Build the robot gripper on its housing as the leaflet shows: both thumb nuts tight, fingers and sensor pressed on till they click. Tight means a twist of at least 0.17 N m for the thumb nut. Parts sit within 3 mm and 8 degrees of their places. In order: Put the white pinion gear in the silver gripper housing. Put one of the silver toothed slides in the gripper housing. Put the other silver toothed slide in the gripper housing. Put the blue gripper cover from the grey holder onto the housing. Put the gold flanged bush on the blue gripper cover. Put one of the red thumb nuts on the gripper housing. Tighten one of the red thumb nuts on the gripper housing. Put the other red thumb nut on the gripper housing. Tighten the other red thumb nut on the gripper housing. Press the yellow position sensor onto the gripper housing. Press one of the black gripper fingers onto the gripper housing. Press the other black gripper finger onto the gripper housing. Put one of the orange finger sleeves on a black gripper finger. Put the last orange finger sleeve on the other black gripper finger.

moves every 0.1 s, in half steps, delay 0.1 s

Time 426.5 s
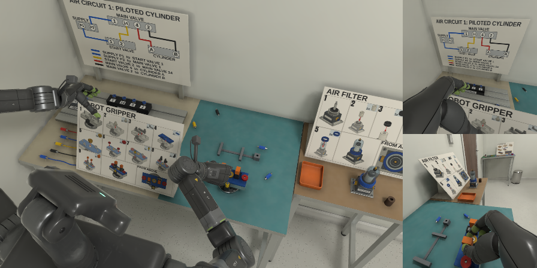C550 R521763425519574564596500471003t515535624i515561625m507545565r490542557l478541553e524748336 L411712455557581513523500403096t515512623i521394624m504394625r487393622l472396602e343639372

Rt500498500r500499500
Rt500498500i500501500
Rt500497500i500502500
Rt500496500i500504500
hold
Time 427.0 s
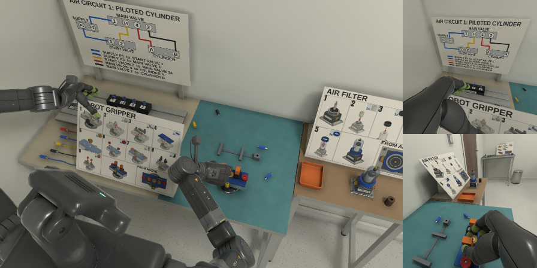C550 R521763425519574564596500471007t515532625i516563625m507545565r490541558l478541553e524748336 L411712455557581513523500403096t515512623i521394624m504394625r487393622l472396602e343639372

Rt500496500i499501500m500500502r500500502l500500502
Ri499500500m500497504r500501504
Rm500498505r500499506l501498505
Rm500500503r500500504
